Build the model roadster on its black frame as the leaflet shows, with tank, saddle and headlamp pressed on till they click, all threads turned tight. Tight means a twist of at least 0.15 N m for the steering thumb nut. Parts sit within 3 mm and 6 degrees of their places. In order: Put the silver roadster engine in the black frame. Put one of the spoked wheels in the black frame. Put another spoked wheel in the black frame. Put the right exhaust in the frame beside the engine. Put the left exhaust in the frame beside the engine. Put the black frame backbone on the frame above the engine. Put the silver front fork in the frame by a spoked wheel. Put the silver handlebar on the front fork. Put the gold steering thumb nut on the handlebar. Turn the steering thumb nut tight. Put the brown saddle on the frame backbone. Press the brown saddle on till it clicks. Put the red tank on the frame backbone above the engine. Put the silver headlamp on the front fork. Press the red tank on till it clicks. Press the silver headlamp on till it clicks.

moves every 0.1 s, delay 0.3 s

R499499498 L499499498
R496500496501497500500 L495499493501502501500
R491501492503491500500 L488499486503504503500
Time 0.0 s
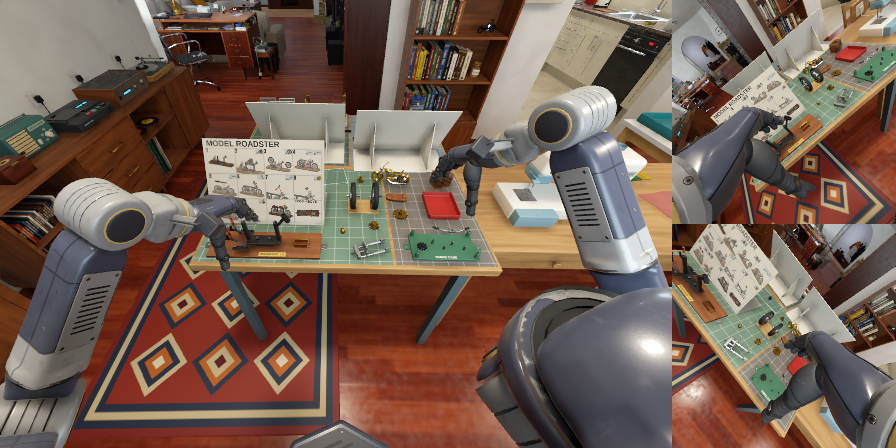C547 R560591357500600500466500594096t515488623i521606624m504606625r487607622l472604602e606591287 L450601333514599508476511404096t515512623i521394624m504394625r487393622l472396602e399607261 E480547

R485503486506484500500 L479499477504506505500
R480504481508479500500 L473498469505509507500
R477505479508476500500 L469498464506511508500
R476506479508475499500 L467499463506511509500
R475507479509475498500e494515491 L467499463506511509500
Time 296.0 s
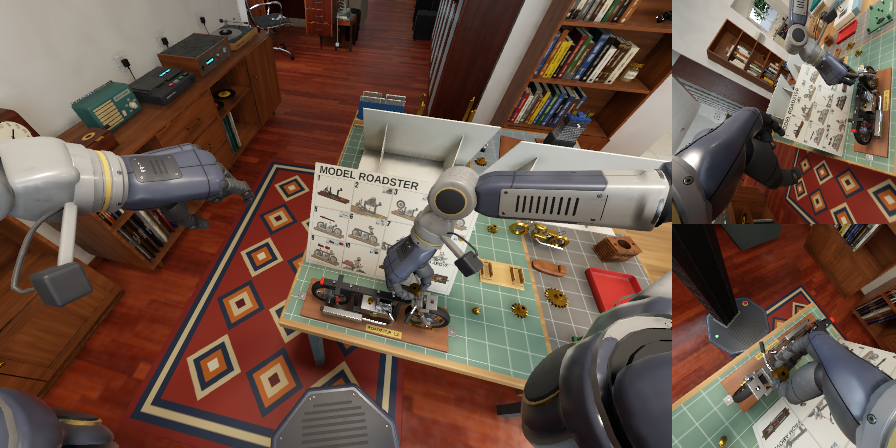C552 R540629307542590490409542503015t516531624i524560625m507563625r490541557l479540552e613546292 L458574313505593537414523454038t515489624i515417625m506456574r490460566l478461559e373559248 E495552

R502502503517538496500i498491497r499502499l500501500
R502502503517537496500
R502501503518539496500
R502501503519541495500
R501502503518539496500e445525553
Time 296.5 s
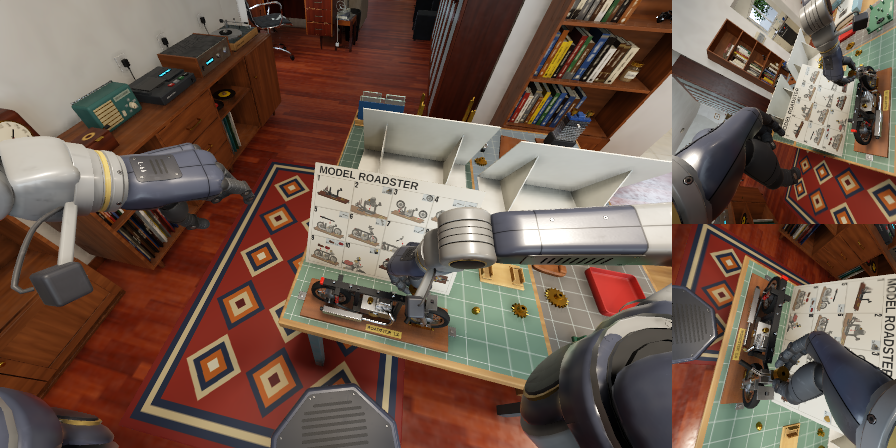C552 R540630307541591489441535572016t515531624i524560625m507563625r490543556l478542551e612551294 L458574313505593537414523454038t515489624i515417625m506456574r490460566l478461559e373559248 E495552

R501502502515534496500e440507548
R502501502510522497500e451498533
R502501502505509498500
Rt502516495i499492497m499492497
Rt501513496i499493498m499494497
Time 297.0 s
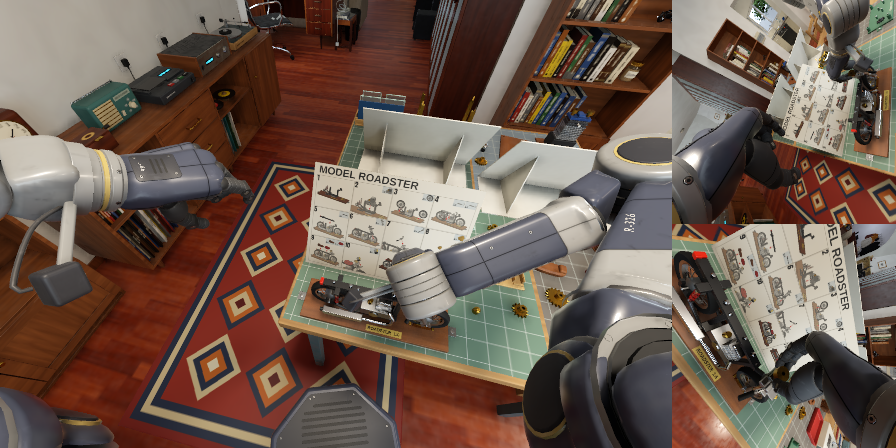C552 R540629307541591490496513599016t516531624i524560625m507563625r489543556l478542551e595558311 L458574313505593537414523454038t515489624i515417625m506456574r490460566l478461559e373559247 E495552

hold
hold
R501501503499500500500t500506499i499496499m500497499e490496507
R501500503498498501500t500499500i500500499m500500501e490492504
R501501503496493501500t500499500i500502500m500502500e496489501
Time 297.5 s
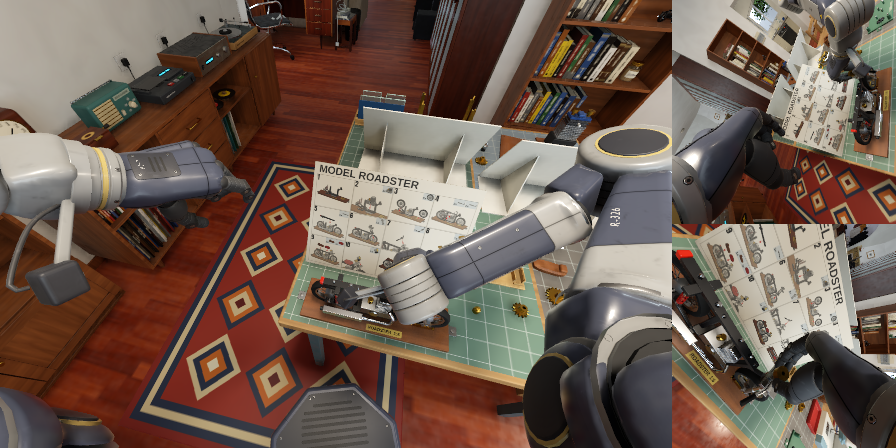C552 R540629307541591490501510599016t516531624i524561625m506563625r489543556l478542551e590557314 L458573313505593537414523454038t515489624i515417625m506456574r490460566l478461559e373558248 E495552

R502501502493487502500t500498500i500503500m500503500
R502501502488476503500t500497499i500504500m500504499
R502502502483465504500m500503500e533474469
R502502501482461505500m500502500e535481463
R501502501483463505500i500503500r500499502l500499501e531501467
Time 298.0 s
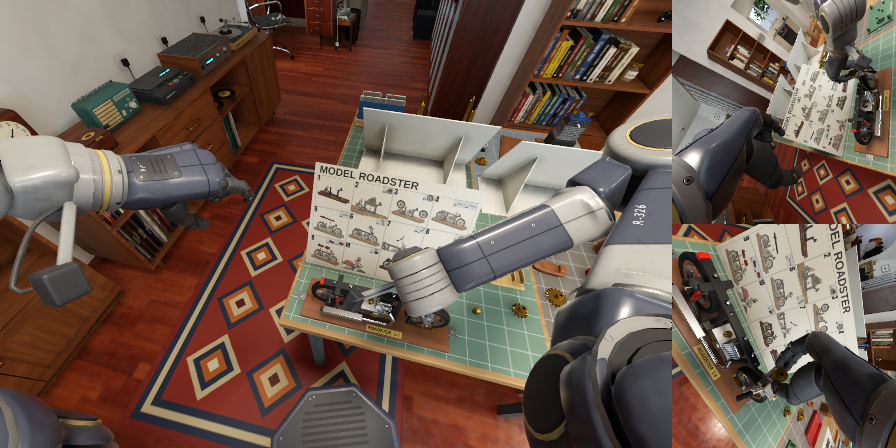C552 R540629307541590489479521595023t516527624i524564625m506566625r489543556l478542551e598550308 L458574312505593537414523454038t515489624i515417625m506456574r490460566l478461559e373559248 E495552

R501502502484465505500t499500501r500500503l500500503e521506475
R501502502484464505500r500500503
R501501502483462505500r500500504l501498504
R501501502482461505500r501497504l500499503
R501502502481459505500r501497504l501498504
